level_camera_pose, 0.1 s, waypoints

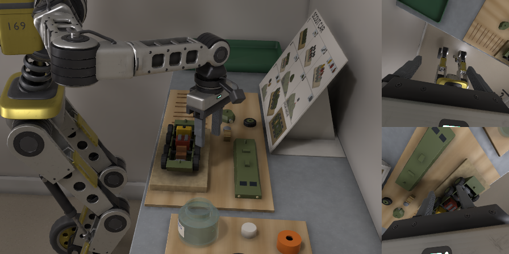R 48 560 940, 0 100 0, -60 0 -80, 53. L -112 320 1489, 0 100 0, 16 0 -99, 110. Base. Camera 662, 1 50 87, 100 -1 0
R512640485500600500440500420053 L472580622500600500516500401110 B500500500

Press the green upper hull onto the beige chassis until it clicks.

R519640485500600500417500445070
